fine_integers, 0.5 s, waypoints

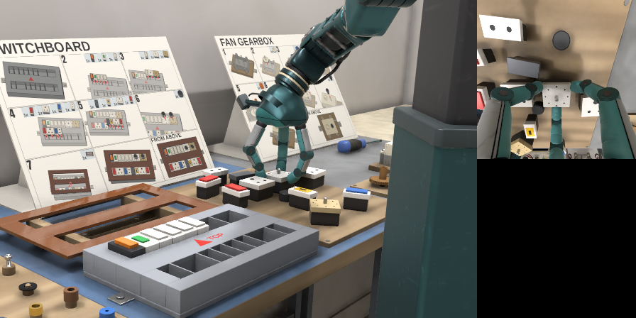R 484 123 34, 0 0 -100, 25 -97 0, 46, tips 0 -33 152, 29 17 152, -24 14 151. Base. Camera -674 335 340, 97 -11 -23, -11 -99 4
48432,12321,3352,31149,4024,31,4634,0,-3313,15193,2891,1669,15183,-2416,1395,15100,0,0,0

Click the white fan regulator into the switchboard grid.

47924,12561,8149,31157,3955,37,3146,0,-1988,14742,1184,673,14542,-1215,694,14597,18,-4,-1
